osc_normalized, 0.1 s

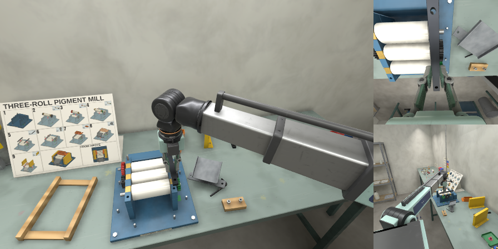R 610 -462 164, 0 0 -100, -100 -1 0, 17. Base. Camera 666 -21 648, -19 -79 -58, -98 22 1

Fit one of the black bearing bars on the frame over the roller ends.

[0.007, 0.003, -0.006, 0.000, 0.000, 0.000, 0.99, 0.000, 0.000, 0.000]
